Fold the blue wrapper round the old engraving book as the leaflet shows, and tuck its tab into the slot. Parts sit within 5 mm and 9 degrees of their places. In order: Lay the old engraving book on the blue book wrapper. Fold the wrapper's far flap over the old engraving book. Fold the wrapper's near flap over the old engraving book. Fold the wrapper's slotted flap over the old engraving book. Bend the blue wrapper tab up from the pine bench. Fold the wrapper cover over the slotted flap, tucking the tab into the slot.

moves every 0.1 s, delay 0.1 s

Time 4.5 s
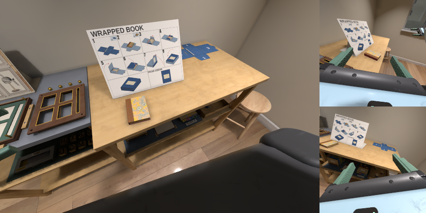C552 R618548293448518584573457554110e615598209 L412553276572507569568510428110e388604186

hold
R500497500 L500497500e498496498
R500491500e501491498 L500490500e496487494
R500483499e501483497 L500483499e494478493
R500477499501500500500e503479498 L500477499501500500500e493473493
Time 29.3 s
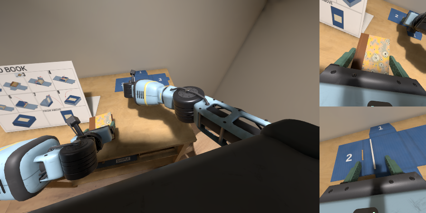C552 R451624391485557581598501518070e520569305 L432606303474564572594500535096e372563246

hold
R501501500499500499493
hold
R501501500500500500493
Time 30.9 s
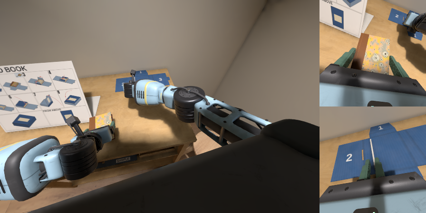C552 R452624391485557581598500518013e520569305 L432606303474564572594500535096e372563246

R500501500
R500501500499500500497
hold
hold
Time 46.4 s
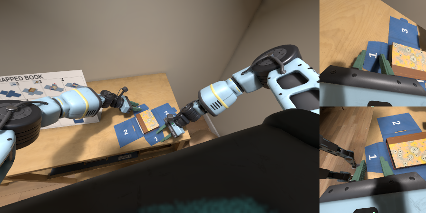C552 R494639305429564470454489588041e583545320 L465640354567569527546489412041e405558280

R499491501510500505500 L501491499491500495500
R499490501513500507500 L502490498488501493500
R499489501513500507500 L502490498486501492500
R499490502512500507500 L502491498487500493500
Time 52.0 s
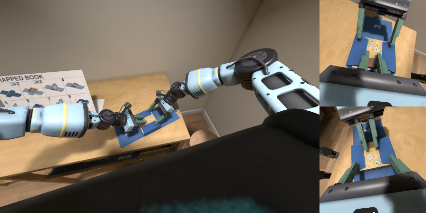C552 R483633334432564465454500589092e571549323 L476634327569563536546501411022e390550273

hold
L502504496
L503502494499500501525
L503501494499500501500
hold
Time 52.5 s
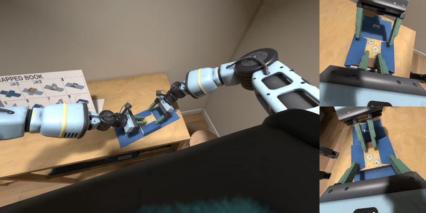C552 R483633333432564464454500589092e572549322 L477634325569563536546500411028e390549273

hold
hold
hold
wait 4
L499501502
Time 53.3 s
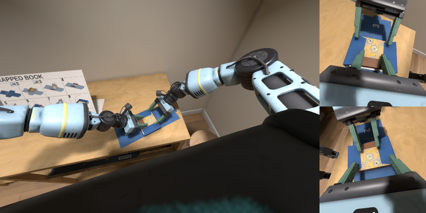C552 R483633333432564465454500589092e572549322 L477634325568564536546500411047e390548273

L499501504
L499501503
hold
hold
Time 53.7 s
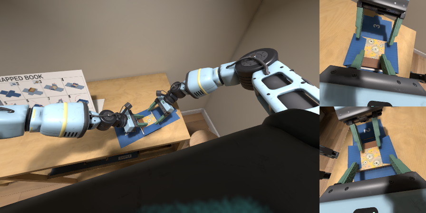C552 R483633333432564465454500589092e572549322 L476634326568564536546500411047e390549273

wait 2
L499501502
L499501503
L499501502
hold
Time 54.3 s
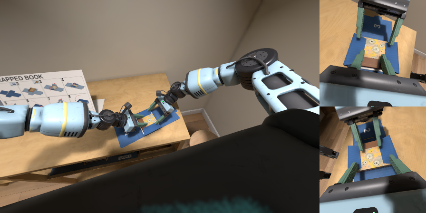C552 R483633333432564465454500589092e572549322 L476634326568564536546500411047e390549273

hold
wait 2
L500501500500500500489
L499499500500500500493
L494489498500498500500
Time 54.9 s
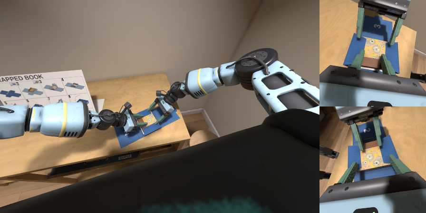C552 R483633333432564465454500589092e572549323 L476634326568564536546500411047e390549273

L487480495500495500500
L481484493500489500500
L479493492500485499500
L478496492500483498500
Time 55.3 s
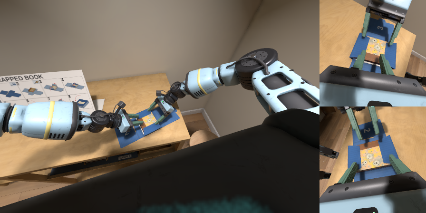C552 R483633333432564465454500589092e572549323 L470628324563564543557500417040e386542270

L477496492500482498500
L479497492500482499500
L482499492499483499500
L486500493499483499500e490510490
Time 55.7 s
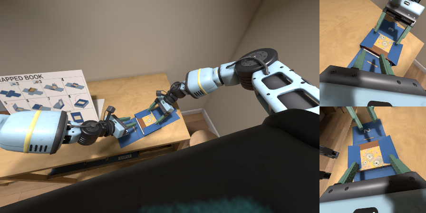C552 R483633333432564465454500589092e572549322 L461627321553563557574499433040e380540265

L488501494500482499500e489518488
L489502494500483499500e491521489
L489502494500483498500e493522490
L489503493500482498500e494524491
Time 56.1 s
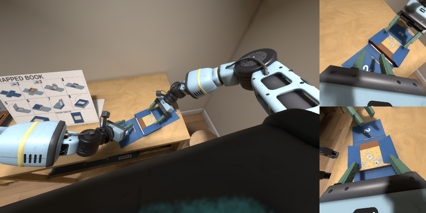C552 R483634334432564465454500589092e571549323 L455627318537563569589497455040e375547260

L490501493500482499500e498520494
L489501493500483499500
L490501494500483499500
L490502493500483499500
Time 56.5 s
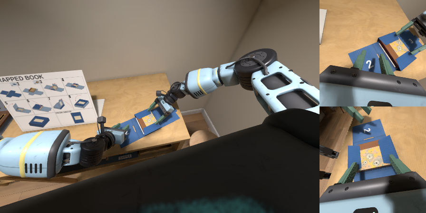C552 R483634334432564465454500589092e571549323 L449628315516562576599494484040e374555257

L490502492500482499500
L489501493500482499500
L489501493500483499500
L489501492500483499500
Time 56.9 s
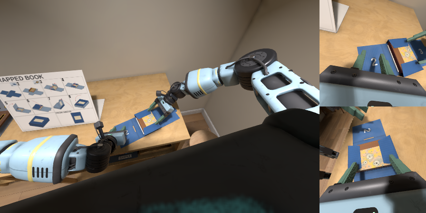C552 R483634334432564464454500589092e571549323 L444628312496563578599492511040e376562258

L490502492500483499500
L490503492500483499500
L491505493500484499500e509511505
L494511495500488499500
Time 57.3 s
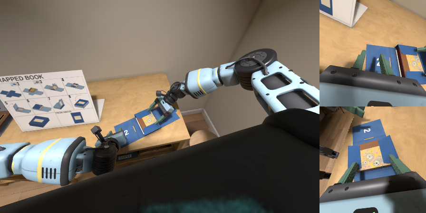C552 R483634334432564464454500589092e571549323 L440629308477563574593490536040e379568259

L497515499500492500500
L499511500
hold
L500501500
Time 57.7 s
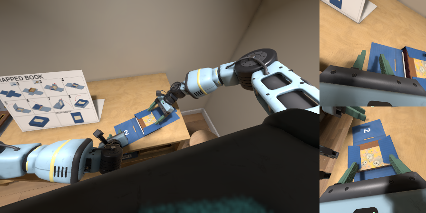C552 R483634334432564464454500589092e571549323 L439634307470563571588490546040e383572260

hold
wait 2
L503507503500499499500
L505513505500498499500
L505513504
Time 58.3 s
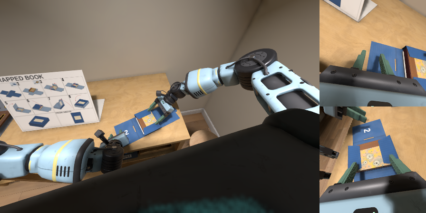C552 R483634334432564465454500589092e571549323 L439636308470564571588490547040e383573260

L504510503
L502509501
L500507500
hold
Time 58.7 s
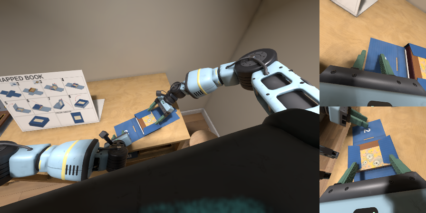C552 R483634334432564465454500589092e571549323 L441640309469564571587489547040e386576261

L500504500499500500500
hold
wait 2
L501502502
L503501503
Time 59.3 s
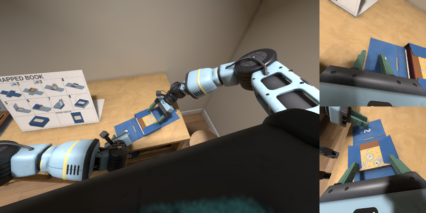C552 R483634334432564464454500589092e571549323 L441640309469563571587490547040e387577262

L504500503500500499500
L504500503
hold
hold
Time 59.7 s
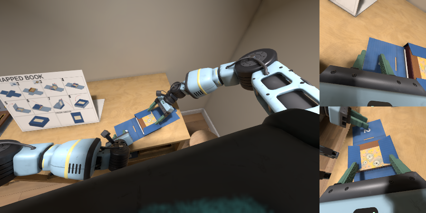C552 R483634334432564464454500589092e571549323 L442640310468564570587491548040e388577262

L501499501
L501497501
L501496501501500499500
L501496501501500498500
L499498500
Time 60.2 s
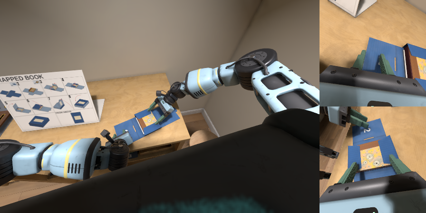C552 R483634334432564465454500589092e571549323 L442639310469564571587490548040e387577262

L498500499
L498503499500500501500
L499505499499500501500
L501504501499500501500
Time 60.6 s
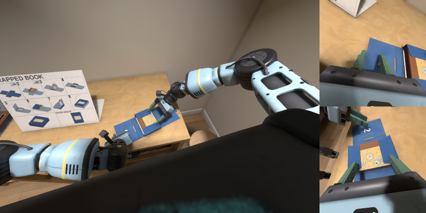C552 R483634334432564465454500589092e571549323 L441639309469564571587489548040e386576261

L504501502500500500500
L503498502502500496500
L501495501505501491500
L500493500507501488500
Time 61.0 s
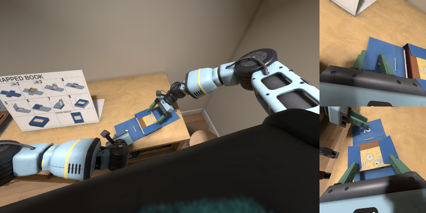C552 R483634334432564465454500589092e571549323 L442639310470564571587487548040e387577261

L500492499508500485500e483496486
L500490500509500484500
L500488500508500485500
L501486501506500489500
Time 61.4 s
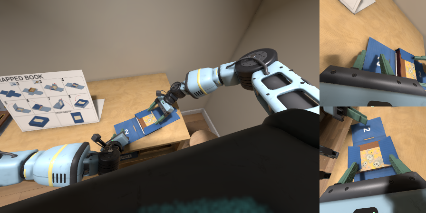C552 R483633333432564464454500589092e572549323 L442635310484560579582463545040e379575255

L503484502504500494500
L506482504501500499500
L508480505
L512478507499500502500
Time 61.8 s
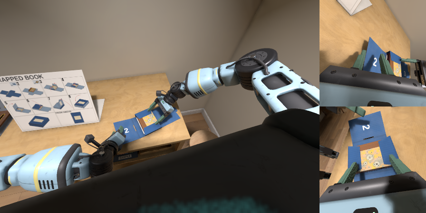C552 R483633333432564465454500589092e572549323 L443628310490556582577452542040e376573252

L515477509499500502500
L519477511498500503500e516489523
L521478513498500504500
L524480515497500505500
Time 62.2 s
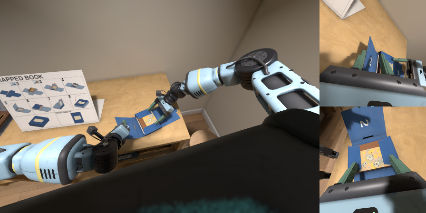C552 R483634334432564465454500589092e572549323 L449618314488558581579456543040e381570260

L524485513497500505500
L516492508498500503500
L505498503
hold
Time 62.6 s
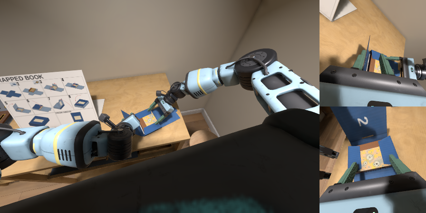C552 R483634334432564464454500589092e571549322 L458612319484560579582463544040e391567269

hold
L514497509497500506500
L529493516494500511500
L535493519495500509500
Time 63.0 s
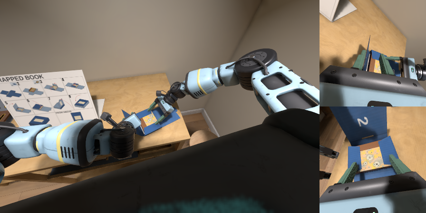C552 R483634334432564465454500589092e572549323 L459612319484560578582464545040e394567272

L533497518
L529502516502500497500
L527506515505500492490
L522511513506500489500e511510501
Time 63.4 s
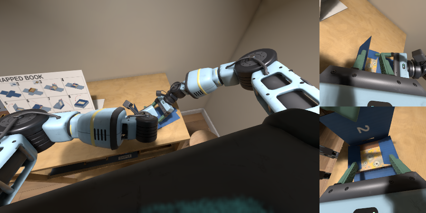C552 R483634334432564464454500589092e571549323 L475610328478562575585473546040e410567280

L518515510506500489500
L514517508506501491500
L513518507504501493500
L510517505502500496500
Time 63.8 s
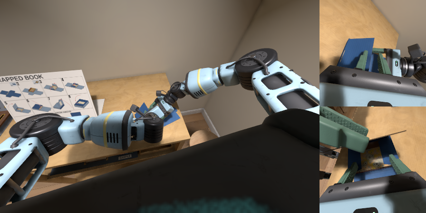C552 R483633333432564464454500589092e571549322 L483615332486559580580458544030e415572279

R502502500 L507516504
R508500503502500496500e505497499 L504512503499500502500
R514498507503501493500e509491499 L502508501498500504500
R518495510504504493500e513486498 L501505498497500504500
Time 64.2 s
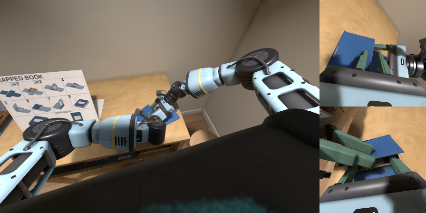C552 R485634334434566465453500589092e573548322 L487622334488557581578455543030e418576279

R520495510503508494468e517487497 L500506495497500506500
R515493509502512498500e522492495 L500509492496500509500
R510497505500515501500e524500494 L500515487493500511500
R508496505499517503500e523500493 L497514484492500513500
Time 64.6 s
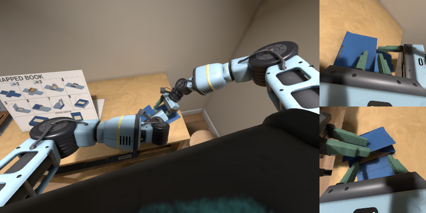C552 R492631338436573476464500593077e580544321 L487626332483560578582465545030e422576279

R507495506499518504500e520497493 L494512481492500514500
R508495506500518504500 L495509480492500515500
R509496505500518503500 L497506482491500515500
R509496505500518504500 L492503487493499511500
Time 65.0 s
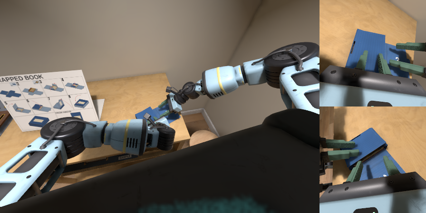C552 R496630341428569493491500600060e590543318 L486631324470563571587488547030e427577280

R509498505500517504500 L487503490496499506523
R509498505500517503500 L484502492498500503500
R508497506501518503500 L486501493500500500540
R509499506501518504500 L492503495504500493530
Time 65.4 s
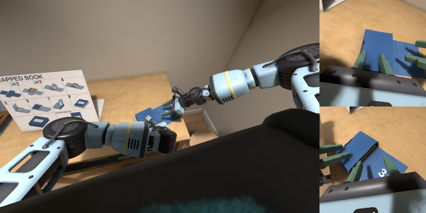C552 R499628343425566511514500599060e596542315 L482632320462564567588502548039e427577280

R511500506501518503500 L498506498507500488500
R513500507501518501500 L501505501505500491500
R513501508500518500500e507505496 L503503502502500496500
R514503508499518500500e510512494 L500502500501500498500
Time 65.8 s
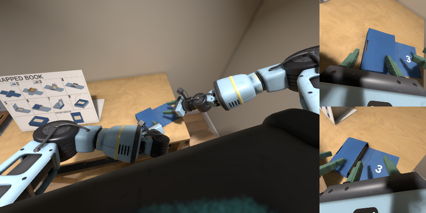C552 R505628346430562535544500590060e599542313 L479633318470564571587488548076e421579278

R516504508500518500500e511515493 L496502498501500498484
R515503509500518500500e510516493 L493501496501500498500
R514504508500518499500e508518493 L492501495502500497475
R514504507499518500500e504515495 L492501496503500495500
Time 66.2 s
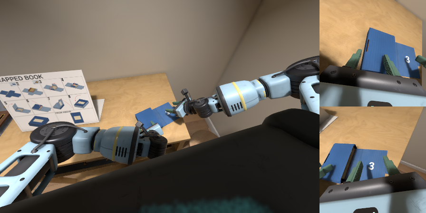C552 R511629349442562552567500574060e604548310 L478634317472563572587485548060e418579277

R513506506498517501500 L493501497503501494483
R510509505497517502500 L496502498502500496500
R507509505497515502500 L499502500
R504506503498509501500 L501503500
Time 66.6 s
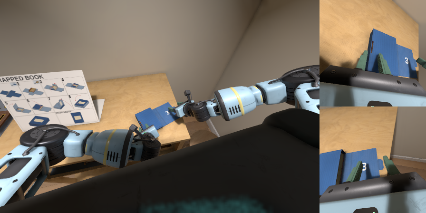C552 R517631352456564563583502556060e604554309 L475634316476562575585477546030e413580275

hold
R500500500
hold
hold
R499506503500497501500
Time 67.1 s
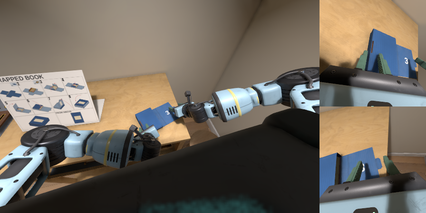C552 R518634353462565566589505546060e603555310 L475635316476562575585475547030e413580275

R498512506500495502500
R497512504
R496509500
R497507499
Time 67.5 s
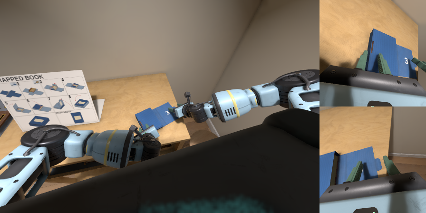C552 R517637355458564564586507550060e603557310 L475634316476562575585475547030e413580275

R500506500
hold
R500501500
hold
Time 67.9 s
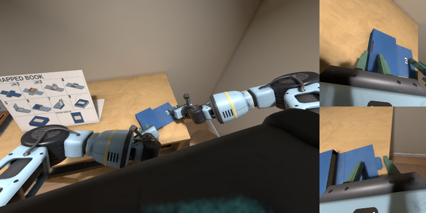C552 R517640355458564564586507550060e602559310 L475635316476562575585475547030e413580275

hold
hold
R500501501
R500502501
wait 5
R498501499499499500500
R496501498
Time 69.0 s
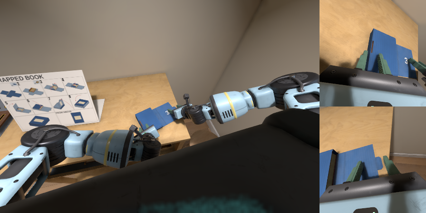C552 R517640355458564565586506550060e601559310 L475635316476562575585475547030e413580275

R494501498
R495501498
R496500499
hold
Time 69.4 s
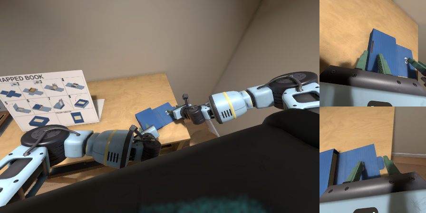C552 R515640354458564564586506550061e601559310 L475635316476562575585475547030e413580275

R498498499
R498497499
R498496499499500502500
R498496499
R500497500499499502500
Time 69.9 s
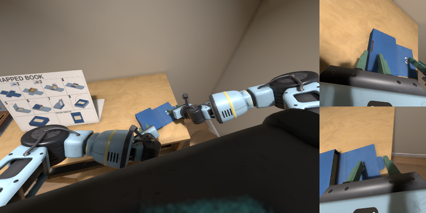C552 R515639354458564564586507550061e601559310 L475634316476562575585476547030e413580275

R502500501499499501500
R502504502500500500500
R501506501501500499500
R498505499501500499500
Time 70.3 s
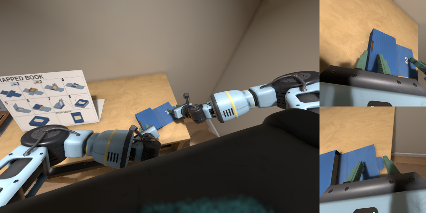C552 R516639354457564563586508551060e602559310 L475635316477562575585475547030e413580275

R497502498
R497500498501500497500
R498499499503500494500
R498499499503500495500
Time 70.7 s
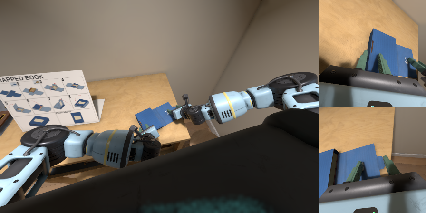C552 R515640354459564565586505550061e600560311 L475635316476562575585476547030e413580275

R498499499502499496500
R498499499502499496500
R498498499502500496500
R497498499502500496500
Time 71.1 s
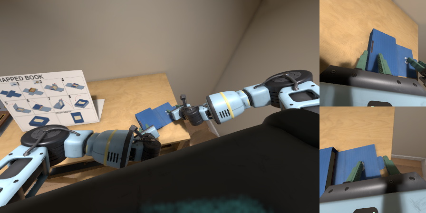C552 R515639354463564567586496551061e598559312 L475635316476562575585476547030e413580275

R497498499502500496500
R497499499502500496500
R496499498502499497500
R495499498502499497500
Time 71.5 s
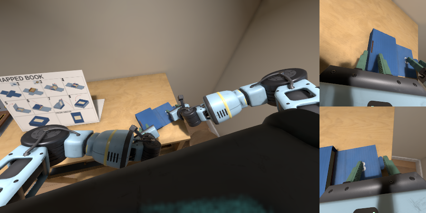C552 R514639353468564569586489550061e595559314 L475635316476562575585476547030e413580275

R495499498502500498500e491499505
R494500497
R495500497
R495501497499500501500
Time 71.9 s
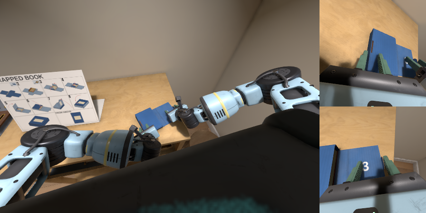C552 R512638351469563571585485550061e592558315 L475634316477562575585475547030e413580275

R495502497498500503500
R496502498497500505500
R498502499496500506500
R499503499496500507500
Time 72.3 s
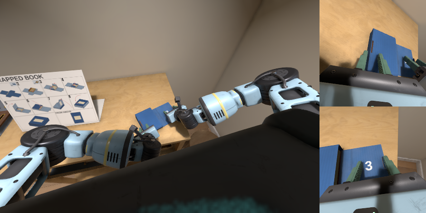C552 R510638350467564569586490550061e592559315 L475634316477562575585475547030e413580275

R499504499495500508500
R499504500496500506500
R500501501498500503500
R501498500500500500500
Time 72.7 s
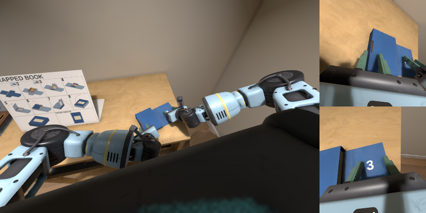C552 R509639350460564565586502551061e595560313 L475634316477562575585476547030e413580275

R502494501501500497500
R504489503
R507488505
R514494508499500502500
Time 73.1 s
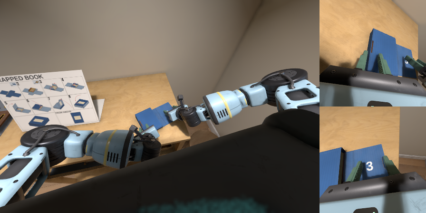C552 R510637351461565566586500551060e596558313 L475634316477562575585475547030e413580275

R519500511498500504500
R513502507498500504500
R504501502
hold
